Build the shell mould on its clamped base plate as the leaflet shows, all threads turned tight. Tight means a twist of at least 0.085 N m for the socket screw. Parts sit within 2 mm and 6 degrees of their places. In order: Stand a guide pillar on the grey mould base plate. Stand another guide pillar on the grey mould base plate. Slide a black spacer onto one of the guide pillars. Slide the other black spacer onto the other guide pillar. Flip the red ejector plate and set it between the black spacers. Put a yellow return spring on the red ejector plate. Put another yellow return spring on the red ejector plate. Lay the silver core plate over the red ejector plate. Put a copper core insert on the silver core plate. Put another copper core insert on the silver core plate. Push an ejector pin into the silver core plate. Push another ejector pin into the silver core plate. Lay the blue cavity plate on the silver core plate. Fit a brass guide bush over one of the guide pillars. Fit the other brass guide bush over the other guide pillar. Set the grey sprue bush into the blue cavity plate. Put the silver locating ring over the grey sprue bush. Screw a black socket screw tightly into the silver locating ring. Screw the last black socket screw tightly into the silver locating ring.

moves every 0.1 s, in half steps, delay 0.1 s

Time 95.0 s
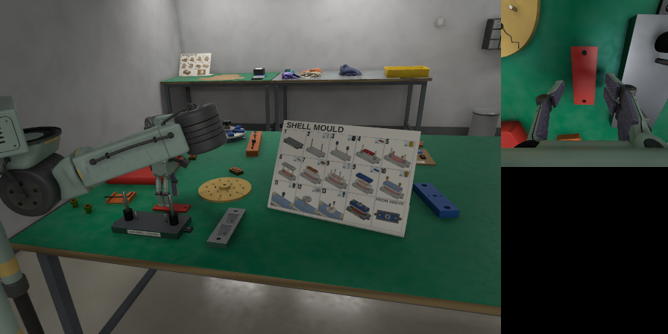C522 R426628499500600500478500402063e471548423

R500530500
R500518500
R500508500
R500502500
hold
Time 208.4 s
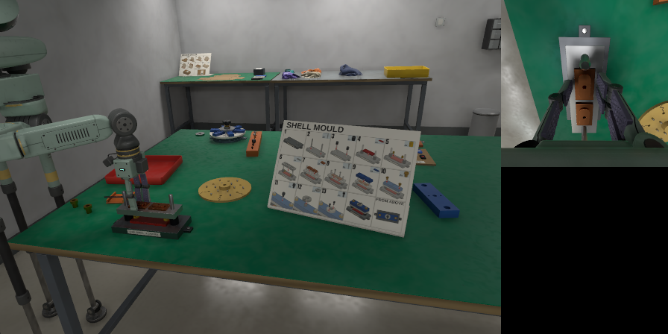C522 R409616474500600500524500597045e327561436

hold
R500496500
R502482501
R505466507500502500500
R522460535500508500500
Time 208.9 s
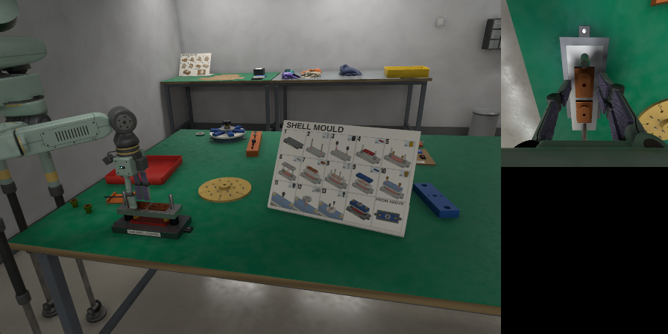C522 R409614474500600500524500597045e327560437

R546462563500516500500
R562478588500524500500
R572492602500532500500
R576502609500536500500
R577504610501538498500
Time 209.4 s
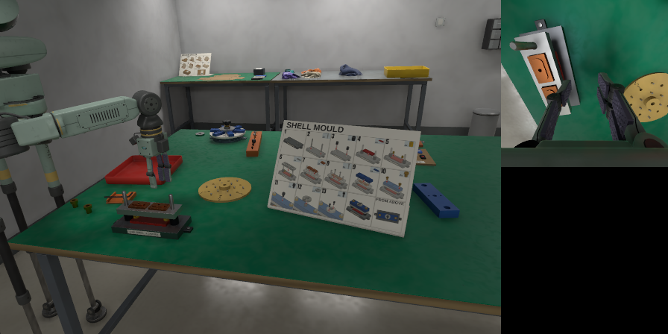C522 R424607495500600500544500590045e346554444

R577506610501540498500
R577508607500540500500
R577510610498542499500
R577508607499540497500
R579508611502536496500
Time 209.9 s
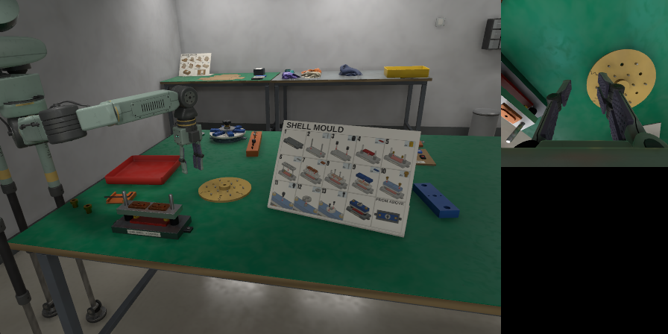C522 R445609524499600499574501567045e373552464

R578510608501532498500
R577510607501528498500
R571508600499522497500
R561506585499516497500
R552508573501510498500
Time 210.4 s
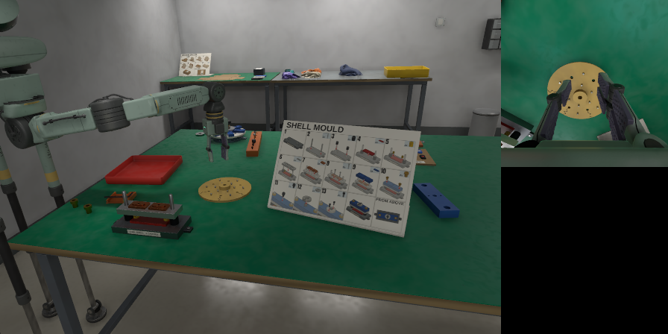C522 R465611553499600500589501546045e393554495

R540506553
R529504536
R516502513
R505502503
hold
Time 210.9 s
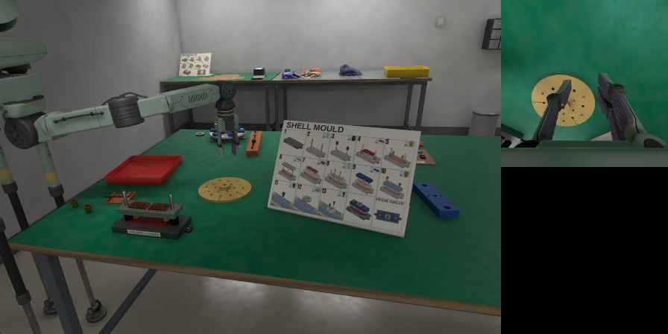C522 R473612563499600500590501543045e397556514

hold
hold
B500502500
B500506500
B500510500
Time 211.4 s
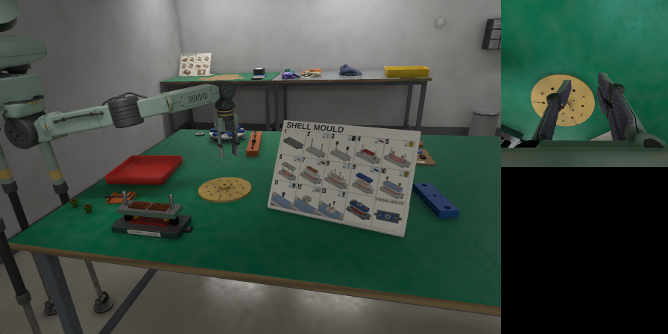C522 R473612564500600500590500543045e397556514

B501514500
B501518500
B501522500
B500525500
B500529499
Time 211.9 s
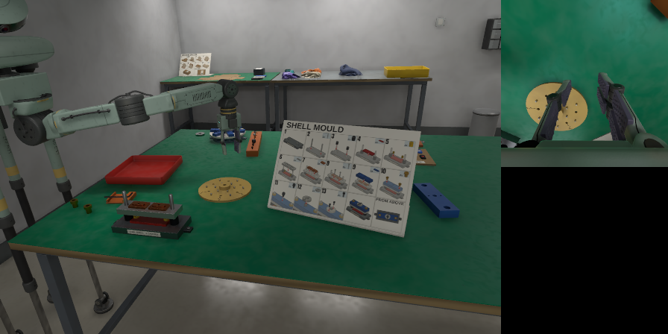C522 R475612573500600500590500543045e400556522

B501532499
B501534500
B501537500
R500500500 B501539500
B501541499
